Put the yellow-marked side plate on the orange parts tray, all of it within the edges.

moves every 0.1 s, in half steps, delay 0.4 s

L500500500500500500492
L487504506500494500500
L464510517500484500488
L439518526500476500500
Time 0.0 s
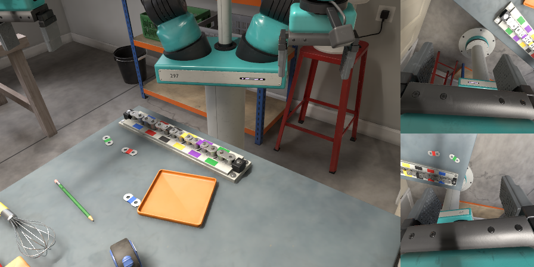C538 R410562406500600500402500520094 L546571377500600501402500521094

L420524534500468500492
L412530539500464500500
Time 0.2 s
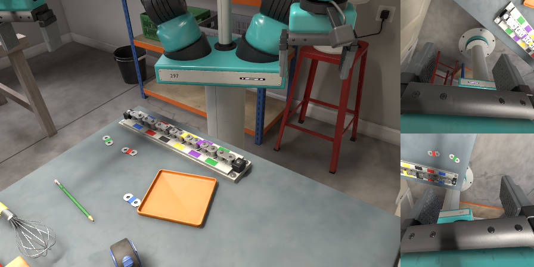C538 R410562406500600500402500520094 L545571378500600501402500519086

L412530539500464500492
L412534537500462502500
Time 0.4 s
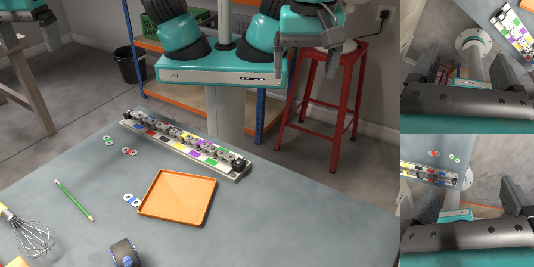C538 R410562406500600500402500520094 L539573381500600501401500510079

L414536537500462502492
L414538539500464502500
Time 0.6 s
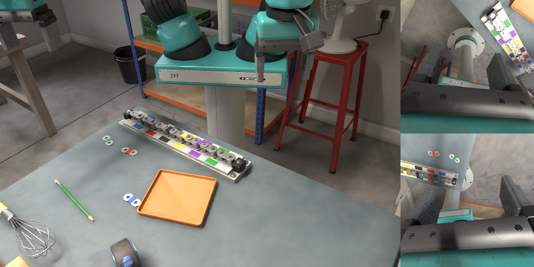C538 R410562406500600500402500520094 L529576385501600500400501497070

L414542539500464500492
L416548537500462500500
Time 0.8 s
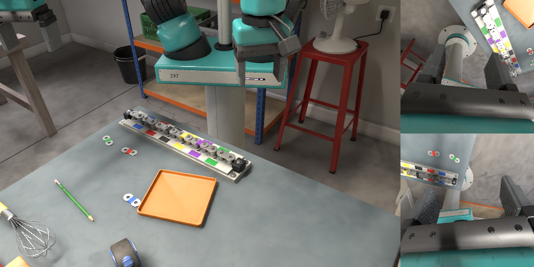C538 R410562406500600500402500520094 L520580389500600500402500483062

L420552534500462502492
L427558531500464502500
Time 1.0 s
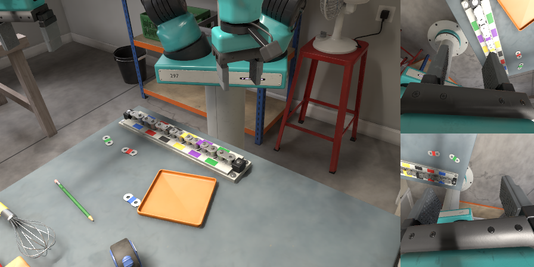C538 R410562406500600500402500520094 L511584393500600500405500469054

L431566529500464500493
L441572526500464500500
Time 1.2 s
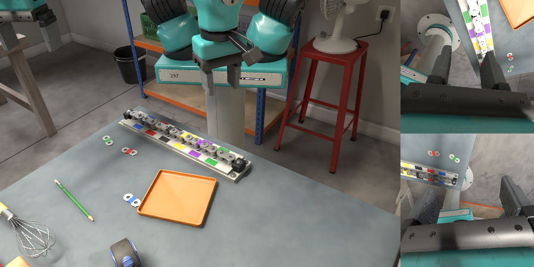C538 R410562406500600500402500520094 L501589398501600500410501456046

L454574520498466502500
L471566512498472502500
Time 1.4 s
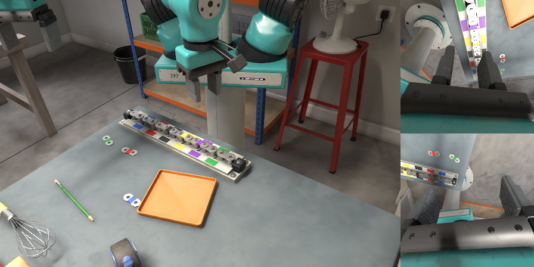C538 R410562406500600500402500520094 L493595401500600500417500444038

L487556508500480502500
L496534502500488500500
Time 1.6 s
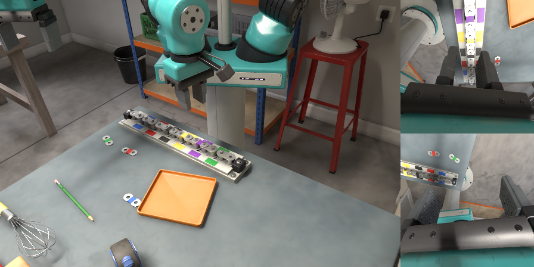C538 R410562406500600500402500520094 L487603404501600500426501433031

L498514500500494500500
hold
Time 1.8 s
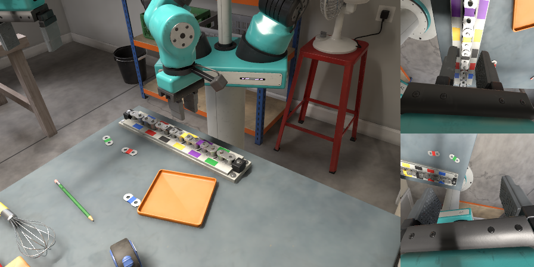C538 R410562406500600500402500520094 L483611406500600500434500425031

hold
L502502500
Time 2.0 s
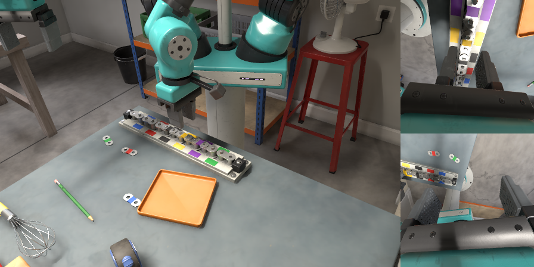C538 R410562406500600500402500520094 L483615406500600500438500422031

L502524500
L500546500
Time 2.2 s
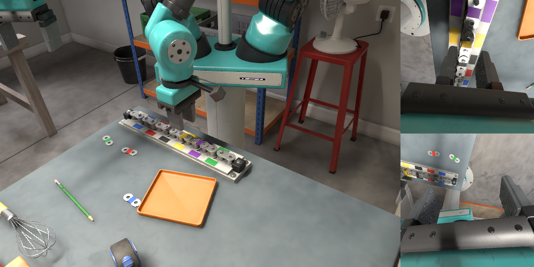C538 R410562406500600500402500520094 L483615406500600500438500421031

L500544500
L500530502
L500514502
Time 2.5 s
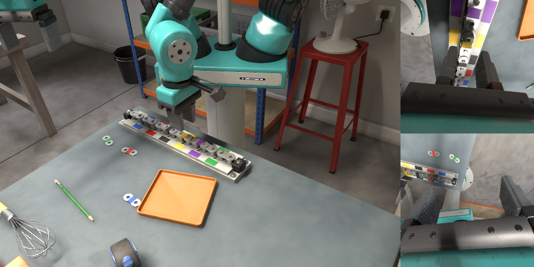C538 R410562406500600500402500520094 L483618406500600500438500421031

L500504500
hold
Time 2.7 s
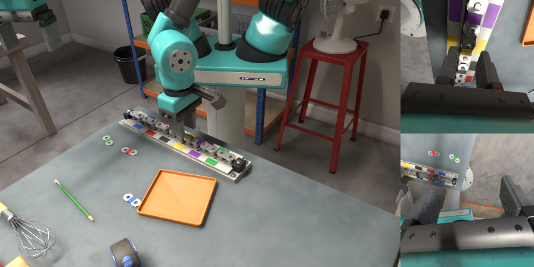C538 R410562406500600500402500520094 L483623406500600500438500421031

hold
L500500500500500500490
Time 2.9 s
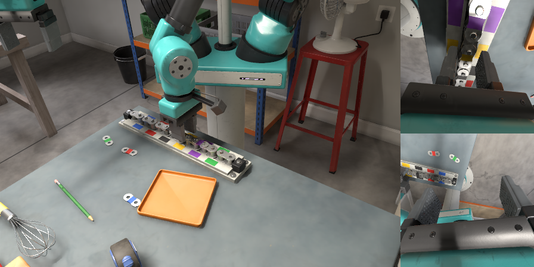C538 R410562406500600500402500520094 L483625406500600500438500421031

hold
hold
hold
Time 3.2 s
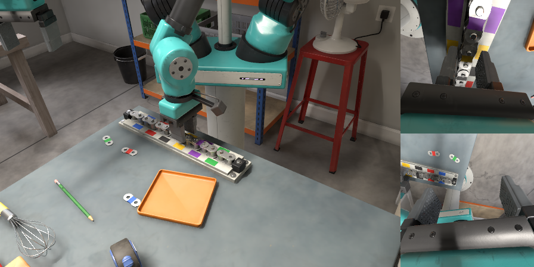C538 R410562406500600500402500520094 L483625406500600500438500421031

hold
L500504500
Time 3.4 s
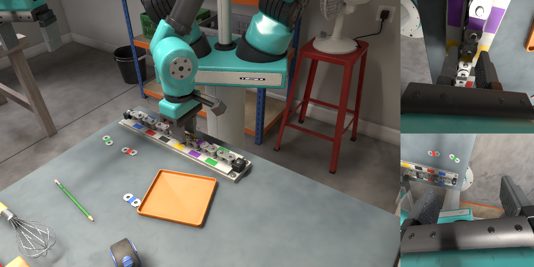C538 R410562406500600500402500520094 L483625406500600500438500421021

L500506500500500500479
hold
hold
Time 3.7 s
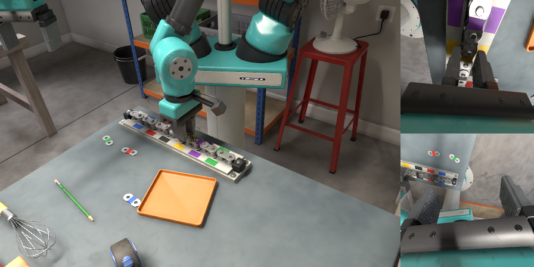C538 R410562406500600500402500520094 L483625406500600500438500421021

hold
hold
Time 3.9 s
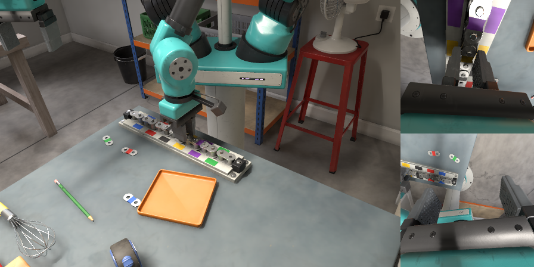C538 R410562406500600500402500520094 L483625406500600500438500421021

hold
L500496500
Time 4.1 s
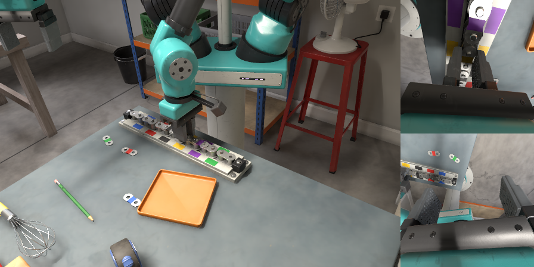C538 R410562406500600500402500520094 L483625406500600500438500421019

L500488500
L500476500
L500468496
L500460480
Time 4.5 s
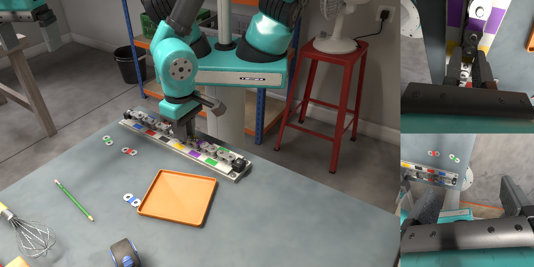C538 R410562406500600500402500520094 L483625406500600500438500421019

L499458460
L498466432
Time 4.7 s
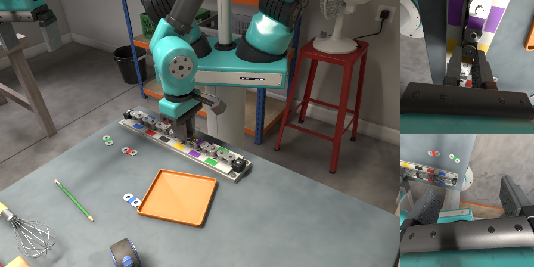C538 R410562406500600500402500520094 L483623406500600500438500421019

L495480410
L495498396
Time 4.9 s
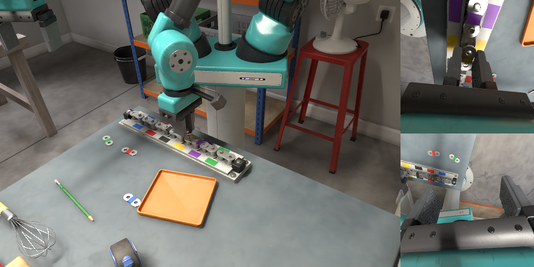C538 R410562406500600500402500520094 L483618405500600500438500421019

L495512396
L496528402
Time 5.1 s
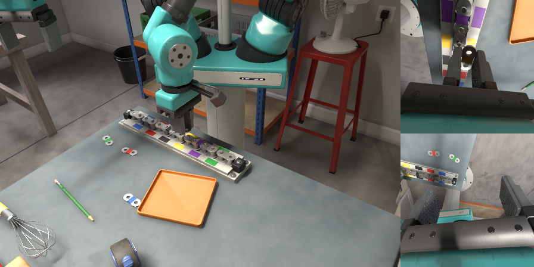C538 R410562406500600500402500520094 L482614398500600500438500421019

L495540408
L497552428
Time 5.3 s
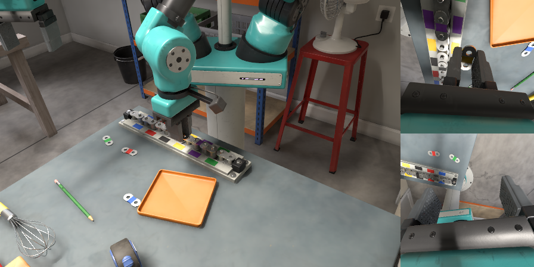C538 R410562406500600500402500520094 L481614387500600501438500421019

L498558448
L498552470
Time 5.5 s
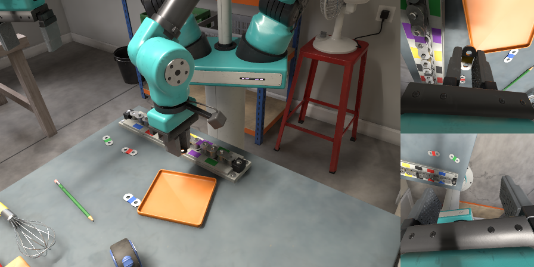C538 R410562406500600500402500520094 L481616376500600501438501421019

L498542486
L500522496
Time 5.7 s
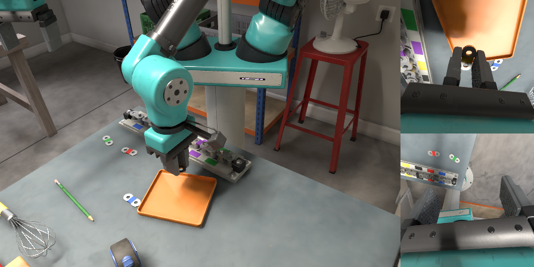C538 R410562406500600500402500520094 L480622368500600501438501421019

hold
hold
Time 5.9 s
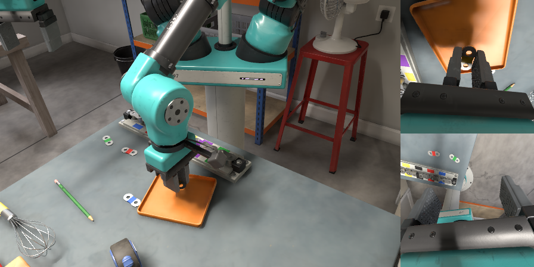C538 R410563406500600500402500520094 L480628364500600501438500421019

hold
L500508500
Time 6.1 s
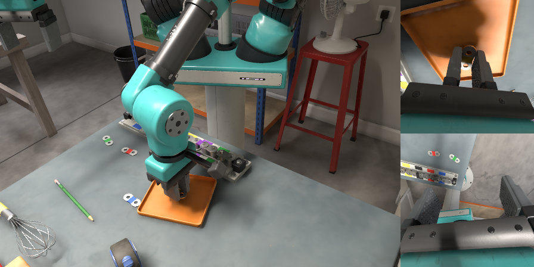C538 R410563406500600500402500520094 L480630363500600500438500421019

L500516500
L500516500
L500510500
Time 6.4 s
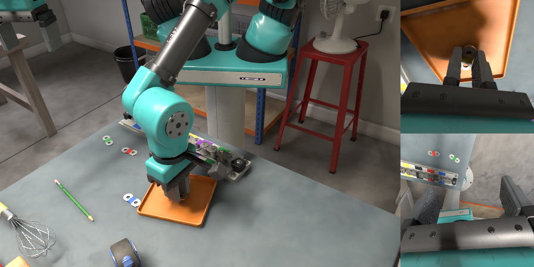C538 R410562406500600500402500520094 L480630363500600500438500421019

hold
L500502500
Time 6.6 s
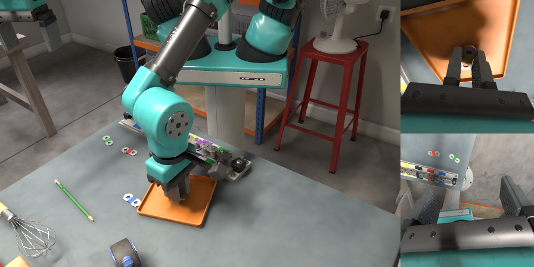C538 R410562406500600500402500520094 L480632363500600500438500421019

hold
hold
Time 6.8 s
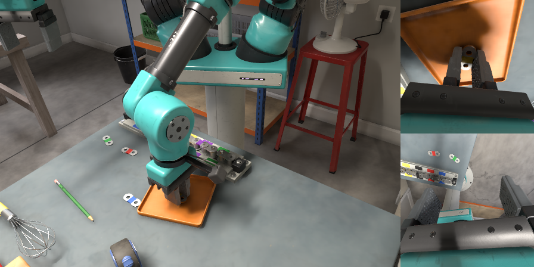C538 R410562406500600500402500520094 L480633363500600500438500421019

L500500500500500500510
hold
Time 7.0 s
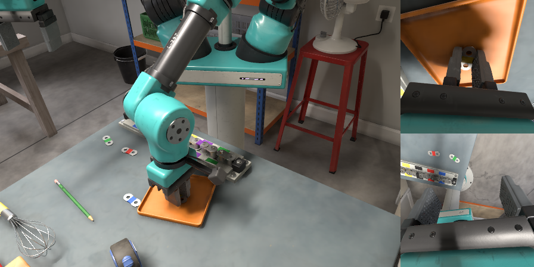C538 R410562406500600500402500520094 L480633363500600500438500421019

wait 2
L500494500
L500480500
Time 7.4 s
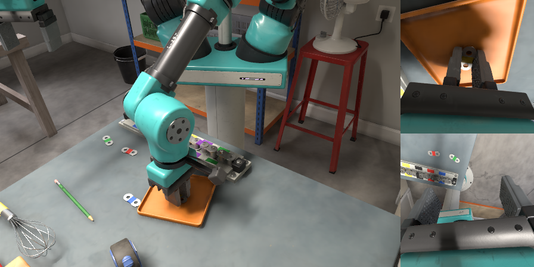C538 R410562406500600500402500520094 L480633363500600500438500421026

L500460502500500500505
L502442504
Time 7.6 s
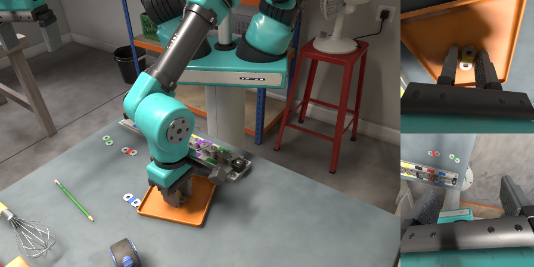C538 R410562406500600500402500520094 L480633363500600500438500421029

L505426509500500500517
L510418519
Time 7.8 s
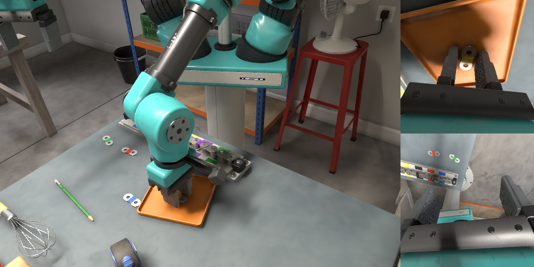C538 R410562406500600500402500520094 L480632363500600500438500421029

L511426525500500500522
L511446523
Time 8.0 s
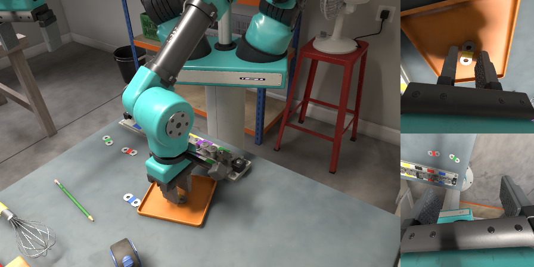C538 R410562406500600500402500520094 L480627364500600500438500421034

L508468515
hold
